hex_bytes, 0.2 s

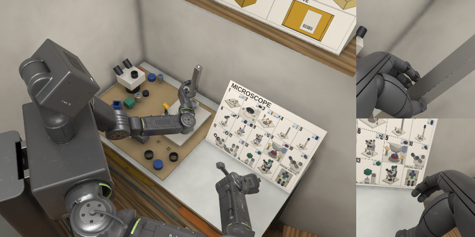R 219 1082 571, -10 95 30, 94 0 33, 55, tips 13 6 104, 20 73 105, 5 73 106, -8 34 55, -18 32 50. L 63 1097 1064, 62 0 78, 77 15 -62, 19, tips 9 -24 104, 20 -56 105, 2 -56 105, -9 -36 47, -18 -35 43. Base. Camera 1278, 0 78 62, 100 0 0

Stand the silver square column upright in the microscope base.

8008008008008008005278008008008008008008008008008008008008008008007EF80A8078067CB77CF45800800800800800800800800800800800800800800800800800800
